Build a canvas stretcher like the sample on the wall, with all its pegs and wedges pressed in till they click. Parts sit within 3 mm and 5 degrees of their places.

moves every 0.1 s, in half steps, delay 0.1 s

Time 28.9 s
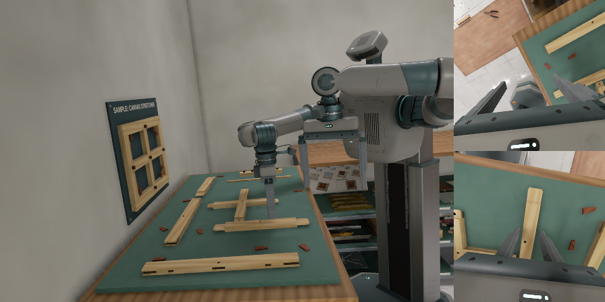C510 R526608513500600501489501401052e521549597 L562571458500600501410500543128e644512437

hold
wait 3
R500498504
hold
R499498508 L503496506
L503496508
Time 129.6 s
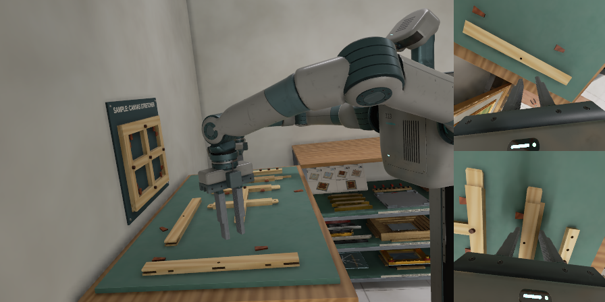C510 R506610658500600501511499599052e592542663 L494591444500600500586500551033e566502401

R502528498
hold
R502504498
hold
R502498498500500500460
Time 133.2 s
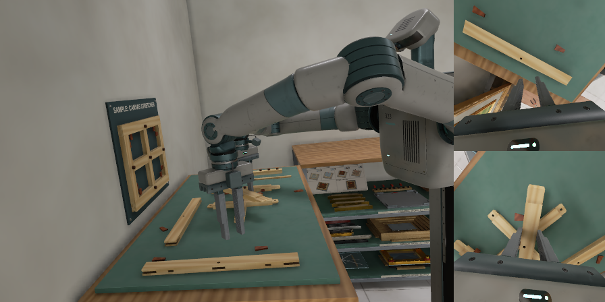C510 R507601551500600501422501437039e546545625 L494591444500600500586500551033e566502402

R504520335498396500500
R504528357498410500500
R503530389500430502500
R504528433498458502500
R503524468
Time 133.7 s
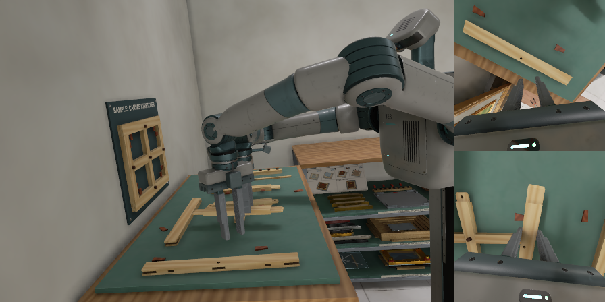C510 R507605519501600501480501402039e533548599 L494591444500600500586500551033e566501402

R503516492
R502510500
hold
hold
hold
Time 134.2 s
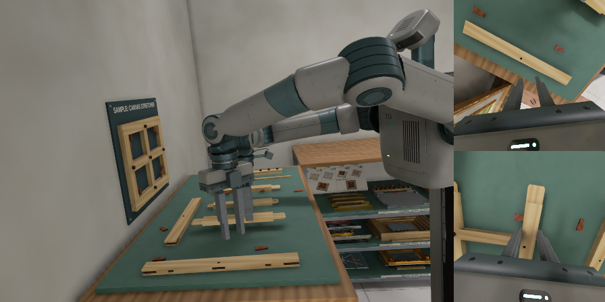C510 R507609515500600500489500401039e532550596 L494591444500600500586500551033e566501401

R502498500
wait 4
R502498500
hold
hold
R502518500
R500534502
R500538502
R500528504
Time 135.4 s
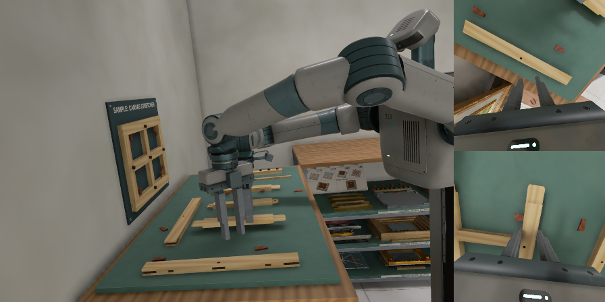C510 R507612515500600500489500401039e532552596 L494591444500600500586500551033e566501401

R503514508
R503504514
R506500520
R504500526502500500500
R504500528e506494518
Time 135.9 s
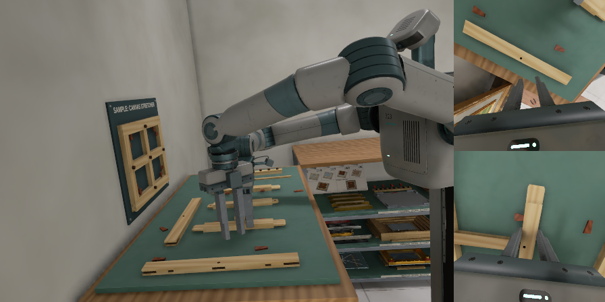C510 R507615518500600499489499401039e533554599 L494591444500600500586500551033e566501401

R505500532
R505500532
R507500532
R504500522
hold
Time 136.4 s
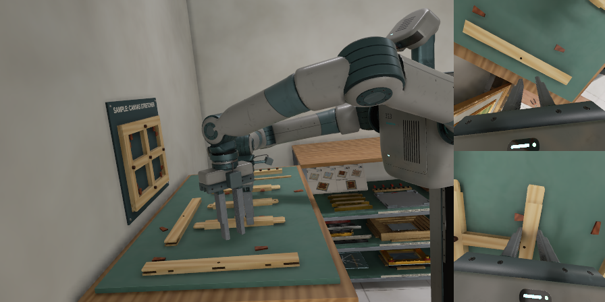C510 R508615524500600500489500401039e535553604 L494591444500600500586500551033e566501401

hold
hold
hold
R502498500500500500500
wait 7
R502498500500500500513
hold
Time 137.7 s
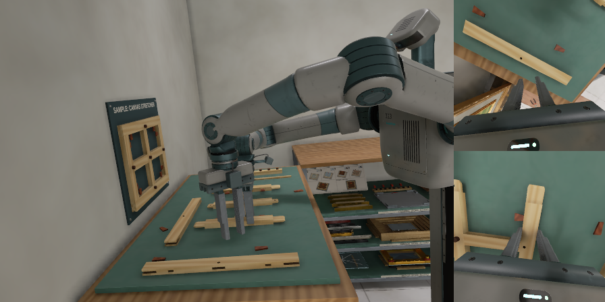C510 R508615524500600500489500401039e535553605 L494591444500600500586500551033e566501402

hold
hold
R502468502 L502504504500526500519
R506442505 L501512510500554500500
R524430520500496502500 L501520514500586500500
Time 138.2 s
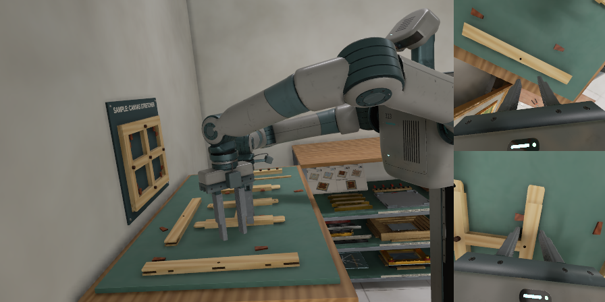C510 R508613524501600500489500401052e535553605 L494591444500600500589500545052e565502401

R545436538502494502500 L500526518500604500500
R571440560502490500500 L500528518500616500500
R589436575500488500500 L500528520500622500500
R601434584500486498500 L500528520500624500500
R606434587500486498500 L500528520500624502500
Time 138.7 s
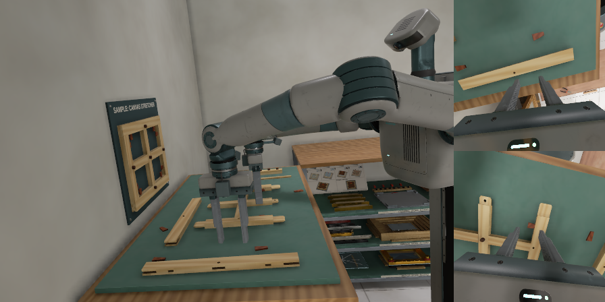C510 R519600535499600500495500400052e539546614 L493597448500600500595500470052e563509401

R606446587502486498500 L500530520502624502500
R604464585502486498500e561476585 L500530518500624500500e485536513
R591480573502488498500 L500530518500624500500
R571490558500490498500 L500528518500620500500
R545496534 L499524516500602500500
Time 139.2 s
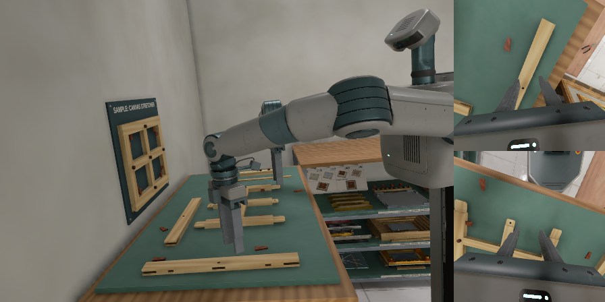C510 R541591553499600500505500400052e553540635 L493604453500600500528500404052e560518403

R523498516 L499520512500580502500
L501520506500550502500
L502518502
L504516500
L504510500502502500500
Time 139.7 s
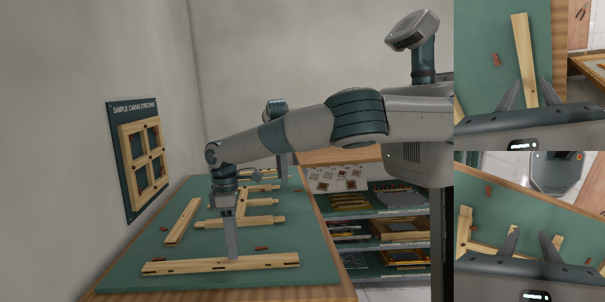C510 R543591555500600500506500400052e555540637 L492608454500600500492500400052e559521404

hold
L502500498
L502498498500500500500
hold
hold
hold
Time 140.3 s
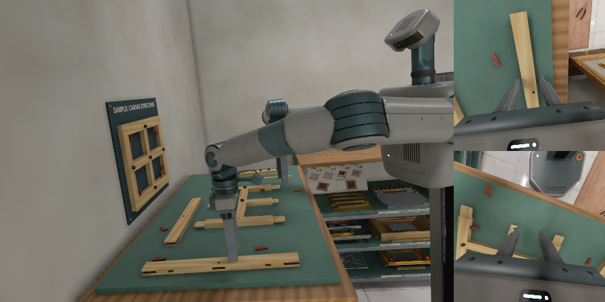C510 R543591555500600500506500400052e555540637 L493609454500600500491500400052e559522403

hold
hold
R504498496 L504498496
hold
hold
R502498498
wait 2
L502514502
L500530502
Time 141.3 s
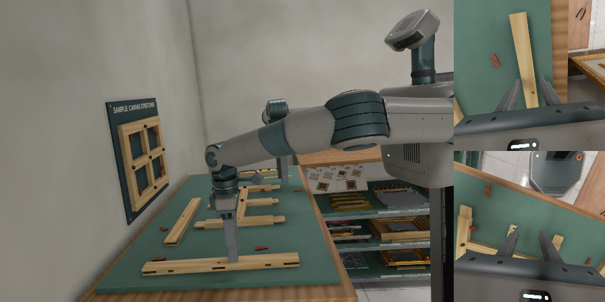C510 R543591555500600500506500400052e555540637 L493609454500600500491500400052e559522403

L502536502
L502528500
hold
L502504500
hold
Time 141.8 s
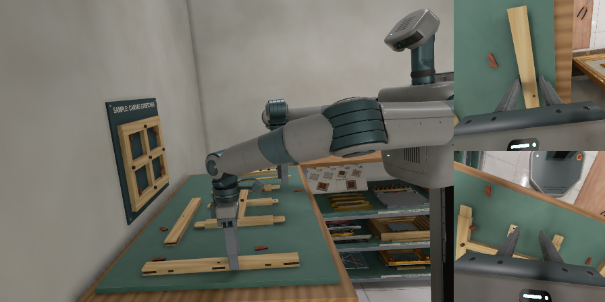C510 R543591555500600500506500400052e555540637 L492615454500600500491500400052e558526404

L502500498500500500460
L502500498500500500460
L502498498500500500460
L502498498500500500490
L504498498500500500490
L504498500500500500490
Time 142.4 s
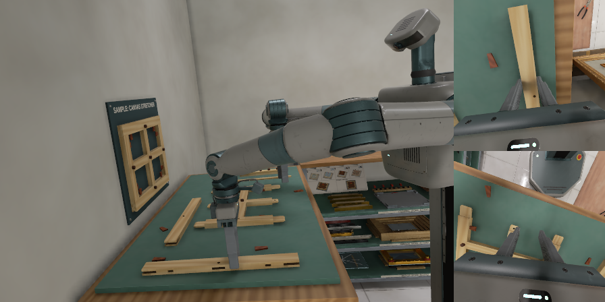C510 R543591555500600500506500400052e555540637 L492615454500600500491500400039e558526404

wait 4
L502498498
hold
hold
L502472498
L502448498
L502424500
L504422500
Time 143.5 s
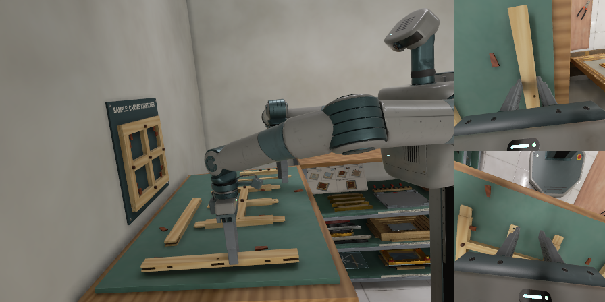C510 R543591555500600500506500400052e555540637 L492611454500600500491500400039e558524404

L504442500
hold
hold
hold
hold
